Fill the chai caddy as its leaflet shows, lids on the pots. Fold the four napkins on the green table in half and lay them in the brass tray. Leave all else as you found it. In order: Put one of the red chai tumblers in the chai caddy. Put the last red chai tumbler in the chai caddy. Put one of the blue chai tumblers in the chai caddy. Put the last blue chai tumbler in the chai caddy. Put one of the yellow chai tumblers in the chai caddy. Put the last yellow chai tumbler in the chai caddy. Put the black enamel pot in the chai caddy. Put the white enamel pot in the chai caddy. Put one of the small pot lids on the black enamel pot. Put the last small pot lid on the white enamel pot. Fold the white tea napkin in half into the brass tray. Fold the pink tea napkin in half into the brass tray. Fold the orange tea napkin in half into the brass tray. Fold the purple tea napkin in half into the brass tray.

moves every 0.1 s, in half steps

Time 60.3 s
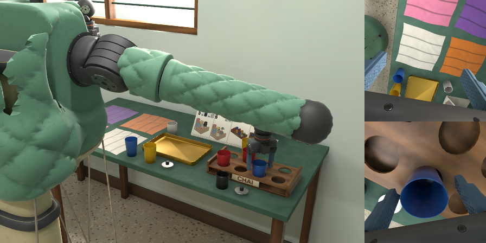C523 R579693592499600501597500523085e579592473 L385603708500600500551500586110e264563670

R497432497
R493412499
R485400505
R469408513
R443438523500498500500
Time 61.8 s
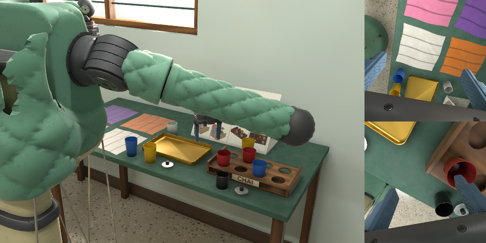C523 R523672615500600500597500526085e579606500 L385603708500600500551500586110e264563670

R402504541
R405504538500498500500
R405504538
R405504538501498501500
R404504536501496501500
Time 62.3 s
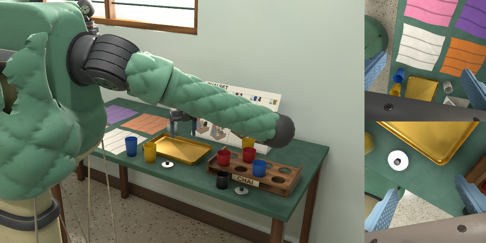C523 R498674626500600500596500528085e572619521 L385603708500600500551500586110e264563670

R402504538
R404504539500498500500e457540596
R408504537
R404504539500498500500
R405504538
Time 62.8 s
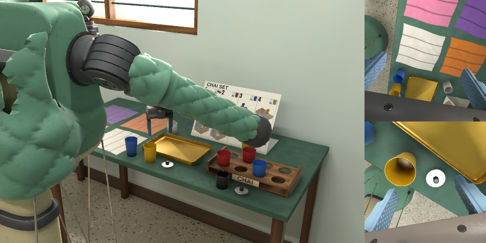C523 R472675637501600500596499530085e561630545 L384603708500600500551500586110e264563670

R404504536
R404504536500498500500
R408502537
R409502536501498501500e437520580
R416504532
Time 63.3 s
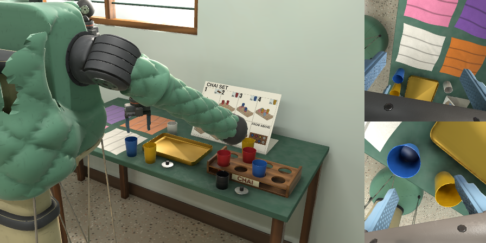C523 R446677647500600500595500531085e544639566 L384603708500600500551500586110e265563670

R435502527
R454500517500498500500
R478498507
hold
hold
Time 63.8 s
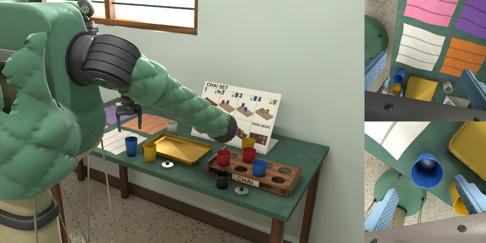C523 R438678651501600499595500532085e536641575 L385603708500600500551500586110e265563670

hold
hold
hold
hold
R503498497
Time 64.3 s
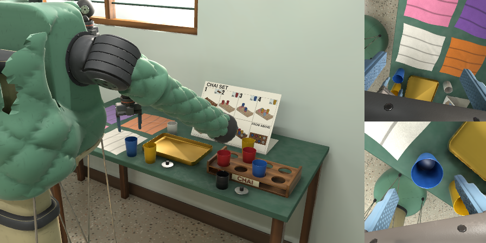C523 R438678651500600499595500532085e536641575 L384603708500600500551500586110e265563670

hold
hold
hold
hold
R500510497
R501524499
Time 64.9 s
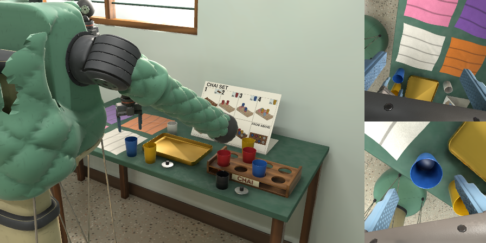C523 R438679651501600500595500532085e536641574 L385603708500600500551500586110e265563670

R501540499
R501552499
R503560500503502500500
R503558500
R501546499501500501500
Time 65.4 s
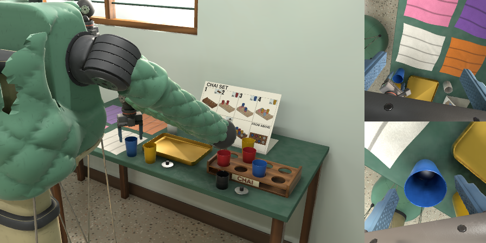C523 R439693651501600500595499531085e535646570 L385603708500600500551500586110e265563670

R501532499
R503512500
R500502497
hold
hold
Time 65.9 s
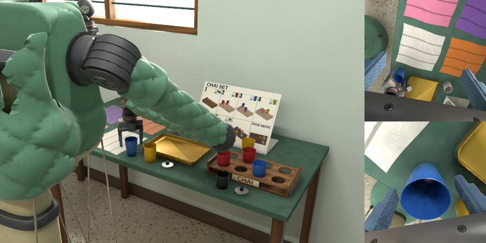C523 R439698651500600500595500531085e534648569 L385603708500600500551500586110e265563670

R501496499500500500495
hold
hold
hold
R500498497500500500495
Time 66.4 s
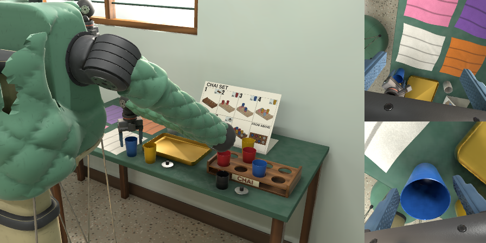C523 R439698652500600500595500531074e534647569 L385603708500600500551500586110e265563670

hold
R500498497500500500495
hold
R501496499500500500495
hold
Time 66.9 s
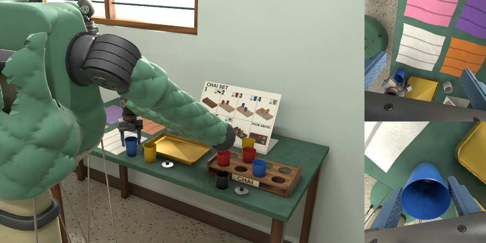C523 R439698652500600500595500531065e534648569 L385603708500600500551500586110e265563670

R500498497501500501495
hold
R501498496501500499495
hold
R501498499500500500495
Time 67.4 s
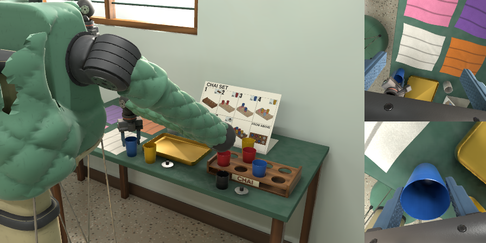C523 R439698651500600501595500531059e534648569 L385603708500600500551500586110e265563670

hold
hold
hold
R500482497
R500464497
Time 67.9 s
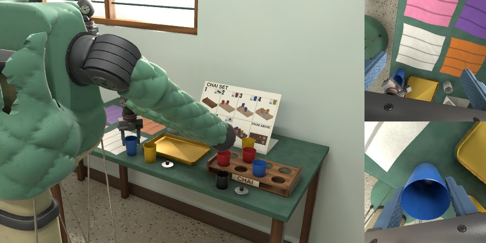C523 R439695651500600501595500531059e534647569 L385603708500600500551500586110e265563670

R501440499e505476521
R501424499e508470527
R501414496
R501412496
R513412495e518456525
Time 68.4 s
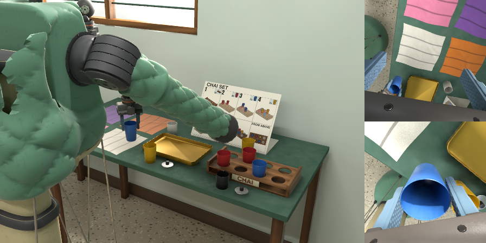C523 R439675651500600501595500531059e537641574 L385603708500600500551500586110e265563670

R531420493e539430523
R559448486e554434495
R581476483499502501500
R590494480499504501500
R591496481
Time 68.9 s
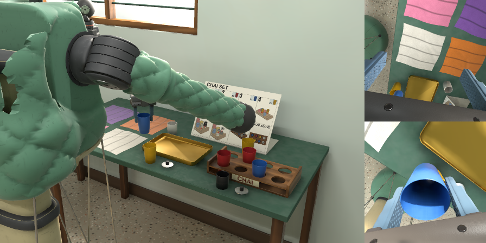C523 R457666648499600500596500530059e551628568 L385603708500600500551500586110e265563670

R588496481
R590498482501502499500
R588498481
R588498481499502499500
R591496481e538470445
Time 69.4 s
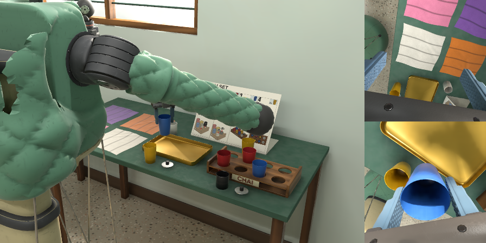C523 R481666644500600500596500528059e563622551 L384603708500600500551500586110e264563670

R591498481500502500500e535470445
R591498481
R588498481500502500500
R590496482
R590498482500504500500
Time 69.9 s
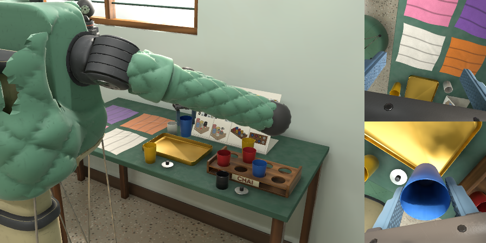C523 R505666640500600500596500527059e572614534 L385603708500600500551500586110e264563670

R588498481
R590498480501502499500
R590496482501502499500
R593496482
R591496481500502500500
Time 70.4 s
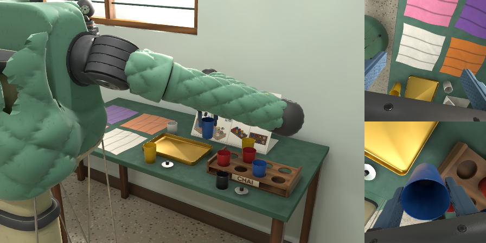C523 R530666635500600500597500525059e577608519 L385603708500600500551500586110e264563670

R588498481
R587498482
R587500483500502500500
R581516483
R567536486501502499500
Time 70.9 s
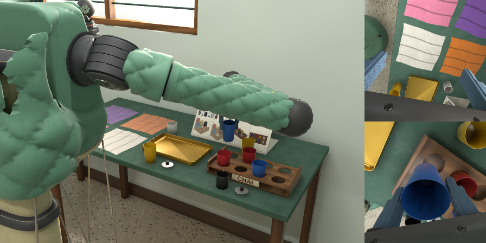C523 R552669632500600500597500523059e580603509 L385603708500600500551500586110e264563670

R542558490
R515568495
R499558499
R499538499
R499518499
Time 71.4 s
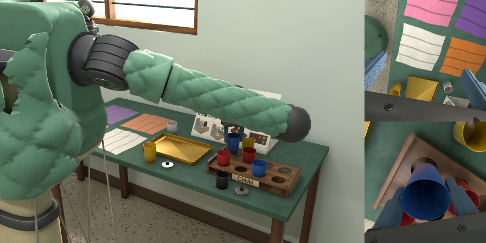C523 R556683631500600501597499523059e578608507 L385603708500600500551500586110e264563670

hold
hold
hold
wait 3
R497496500
hold
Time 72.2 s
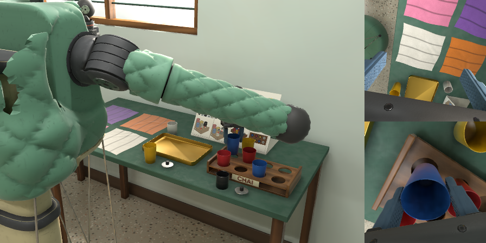C523 R556683631500600501597499523059e578608507 L385603708500600500551500586110e264563670

hold
R500498497
hold
R499500499
R499504499499500501500
R499512499
R499520499
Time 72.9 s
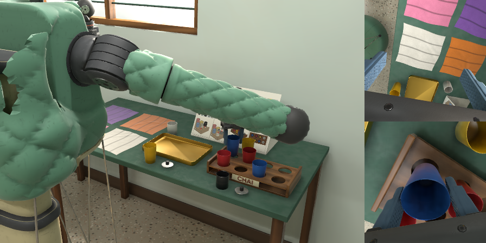C523 R556686631500600500597500523059e578609508 L385603708500600500551500586110e264563670

R499524499
R499526499
R499526499
R500526497
R500522497
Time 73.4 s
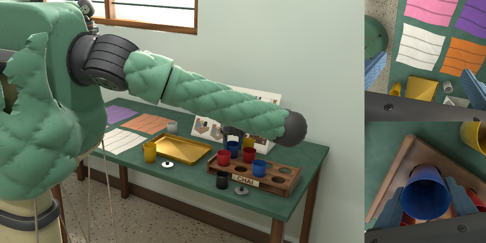C523 R556693631500600500597500523059e577612509 L385603708500600500551500586110e264563670

R500516497
R499506499
R499500499
hold
hold
R499498499500500500521
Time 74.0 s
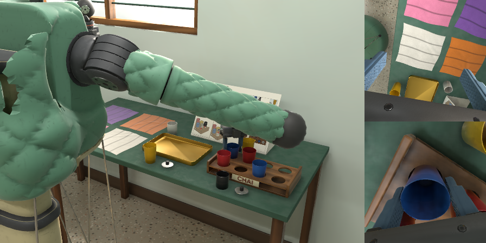C523 R556695631500600500597500523059e576613509 L385603708500600500551500586110e264563670

hold
hold
R500498497
hold
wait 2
R500482500
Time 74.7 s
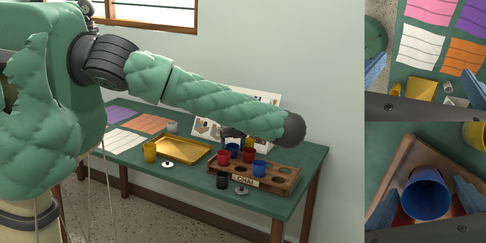C523 R556695631500600500597500523080e576613509 L385603708500600500551500586110e264563670

R500462500
R499438499
R501426499
R515422511e508476521
R532430527
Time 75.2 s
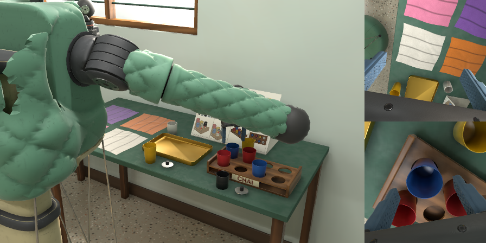C523 R557680632500600500597500523080e578607508 L385603708500600500551500586110e264563670

R550458543
R560490556
R563504558500502500500
R559506552
R547506538
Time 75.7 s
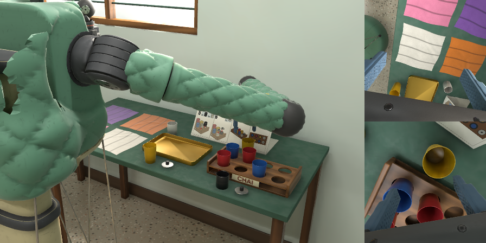C523 R572677646499600500598501522080e577608520 L385603708500600500551500586110e264563670

R534502526
R517498511
hold
hold
hold
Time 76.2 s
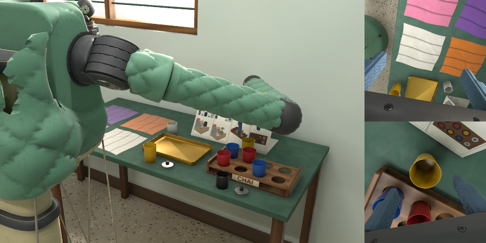C523 R577677650500600500598500522080e577608523 L385603708500600500551500586110e264563670

R499512499
R499526499
R499542499e491516522
R500554500
R501562499
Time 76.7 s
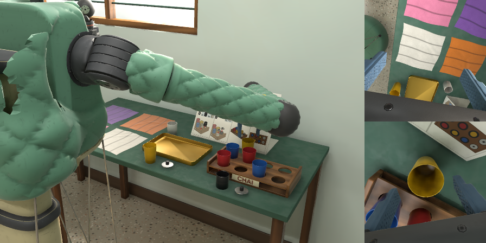C523 R577686650500600500598500522080e575611525 L385603708500600500551500586110e264563670

R499562499501498499500
R499548499
R499532499
R500514497
hold
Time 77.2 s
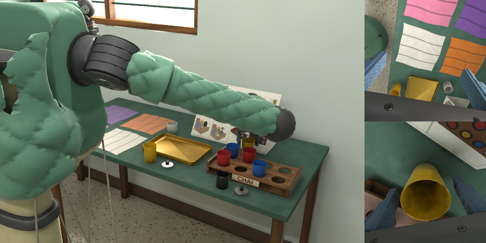C523 R577698650500600500597500523080e573616526 L385603708500600500551500586110e264563670

hold
hold
R500496497500500500495
hold
R499498499500500500495
R499498499500500500495
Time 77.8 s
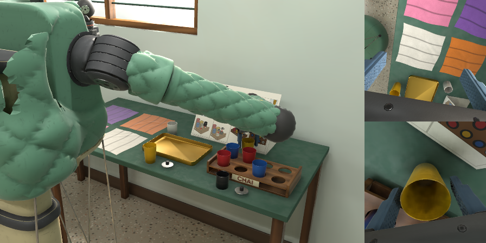C523 R577698650500600500597500523072e573616526 L385603708500600500551500586110e264563670

R499498499500500500495
R500496497500500500495
R500496497500500500495
R501496499500500500495
R500498500500500500495
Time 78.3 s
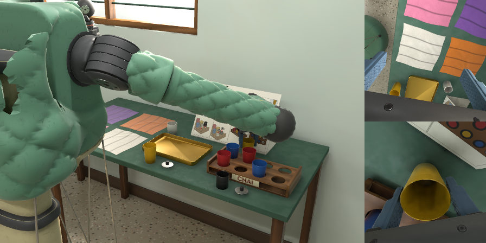C523 R577698650500600500597500523060e573616526 L385603708500600500551500586110e264563670

R499498499500500500495
hold
R500498497500500500495
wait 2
R499498499
R499496499
R499484499
R499466499
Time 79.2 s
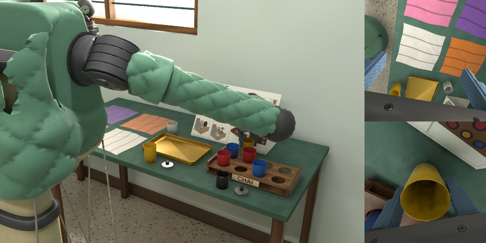C523 R577697650500600500597500523059e573616526 L385603708500600500551500586110e264563670

R500444497
R500428497
R499418499e510470510
R499412499
R501414493
